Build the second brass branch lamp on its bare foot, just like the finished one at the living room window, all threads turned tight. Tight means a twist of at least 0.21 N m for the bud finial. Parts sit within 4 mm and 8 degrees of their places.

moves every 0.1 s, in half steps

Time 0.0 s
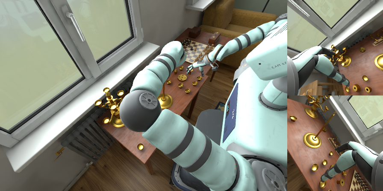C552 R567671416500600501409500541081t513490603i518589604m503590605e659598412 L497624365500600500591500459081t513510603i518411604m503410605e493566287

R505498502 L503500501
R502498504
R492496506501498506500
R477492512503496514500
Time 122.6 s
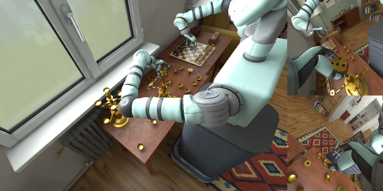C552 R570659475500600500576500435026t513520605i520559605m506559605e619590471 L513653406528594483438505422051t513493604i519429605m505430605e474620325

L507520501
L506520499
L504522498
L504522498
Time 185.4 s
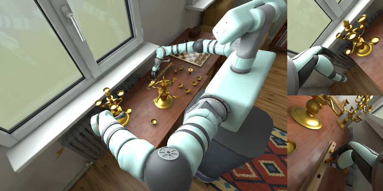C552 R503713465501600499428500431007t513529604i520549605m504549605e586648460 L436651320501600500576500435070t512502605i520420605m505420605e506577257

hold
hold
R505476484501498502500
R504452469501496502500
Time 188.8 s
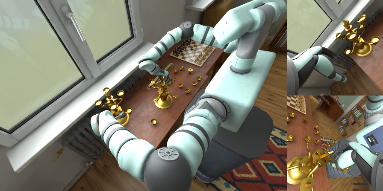C552 R514666400504600496600496503007t513529604i520549605m504548605e551602432 L436651320501600500576500435070t512502605i520420605m505420605e506577257

R509500500
hold
R509502500
hold
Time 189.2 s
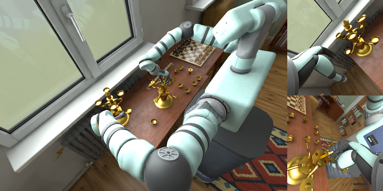C552 R514666400504600496600496503007t512529604i519549605m504548605e551602433 L436651320501600500576500435070t512502605i520420605m505420605e506577257

hold
hold
R507506501500502504500
R510514502501504506500
R510518502500502504500
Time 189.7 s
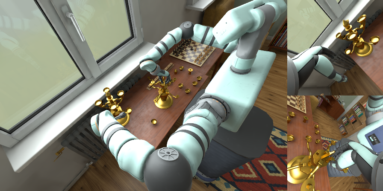C552 R514667400501600497600499502007t512529604i519549605m504548605e552604434 L436651320501600500576500435070t512502605i520420605m505420605e506577257

R506520499
R506518499
R506514499
R506510499
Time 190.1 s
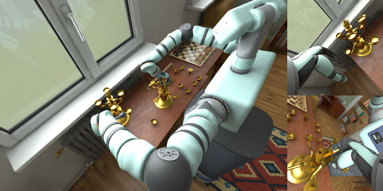C552 R514671400501600496600499502007t512529604i519549605m504548605e552606435 L436651320501600500576500435070t512502605i520420605m505420605e506577257

hold
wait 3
Rt501510497i499494498m500495498
Rt501500500i500499500m500499500
Rt500499500i500501500m500501500
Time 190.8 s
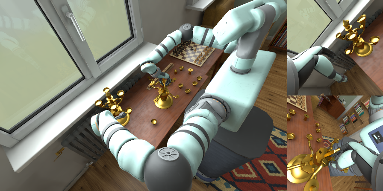C552 R514672400500600496600500502008t512528605i520549605m504549605e552606435 L436651320501600500576500435070t512502605i520420605m505420605e506577257

Rt500499500i500502500m500502500
Rt500499500i500502500m500502500
Rt500497500i500503500m500503500
Rt500491500i500509500m500507500
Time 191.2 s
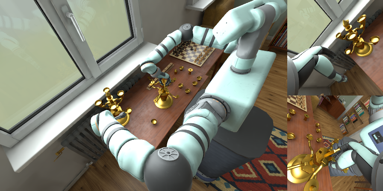C552 R514672400500600496600500502012t512527604i520552605m504551605e552606435 L436651320501600500576500435070t512502605i520420605m505420605e506577257

Rt500490500i500510500m500507500
Rt501491500i500509500m501505500
Rt501496500i500506500
R509492500t500501500e491508487
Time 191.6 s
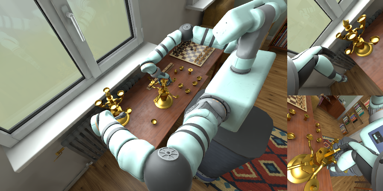C552 R514672400501600496600499502030t513517604i520561605m505558605e552606435 L436651320501600500576500435070t512502605i520420605m505420605e506577257

R507476501i501502500
R506468499t500502500i501497500
R506470499i500496500
R506480499t500501500i500496500
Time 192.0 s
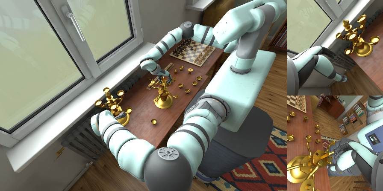C552 R514666400500600496600500502028t513519604i520561605m505558605e552603435 L436651320501600500576500435070t512502605i520420605m505420605e506577257

R506490499
hold
hold
hold
hold
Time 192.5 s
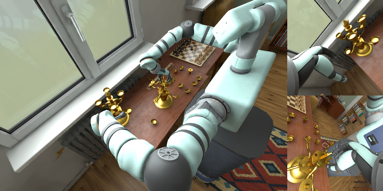C552 R514664400501600496600500502026t513520604i520559605m505558605e552602435 L436651320501600500576500435070t512502605i520420605m505420605e506577257

Re489520488
Re490538494
Re491548496
Re493550495
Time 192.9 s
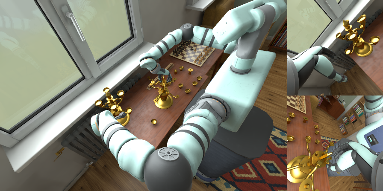C552 R514664400500600496600500502026t513520604i520559605m505558605e553609437 L436651320501600500576500435070t512502605i520420605m505420605e506577257

Re490546489
Re491538487
hold
hold
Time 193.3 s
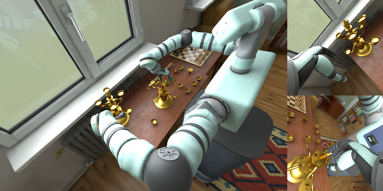C552 R514664400501600496600500501026t513520604i520559605m505558605e553617438 L436651320501600500576500435070t512502605i520420605m505420605e506577257

hold
R504478494
R500452487
R495424478500504500500e482420457
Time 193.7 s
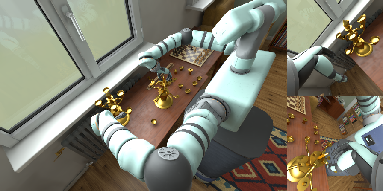C552 R513659399500600496600500502026t513520604i520559605m505558605e552613437 L436651320501600500576500435070t512502605i520420605m505420605e506577257

R492402475500508500500e485392445
R491388478500518500500e494384436 Le474526498
R490390485500528500500e500396435
R489414505500548500500e506434459
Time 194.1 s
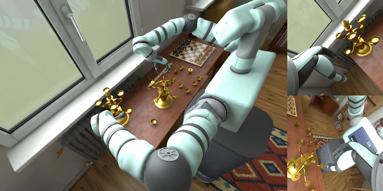C552 R509636395500600497599499488026t513520604i520559605m505558605e553589428 L436651320501600500576500435070t512502605i520420605m505420605e506577257

R492450529500566500500e507484501
R498498548502574499500e507538544
R501538563502576499500e512568566
R502570569502576499500
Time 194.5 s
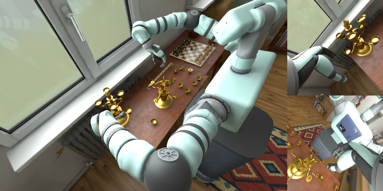C552 R506633404499600498579500439026t513520604i520559605m505558605e558593439 L436651320501600500576500435070t512502605i520420605m505420605e506577257

R503586571502576499500
R501594572502574499500
R501600572500572500500
R500602570500568500500
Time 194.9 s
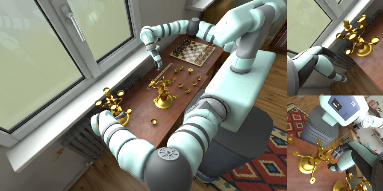C552 R505653420499600500534500406026t513520604i520559605m505558605e568612456 L436651320501600500576500435070t512502605i520420605m505420605e506577257

R497604569502564499500
R494606566502564499500
R493606564502562499500
R493604564501558502500
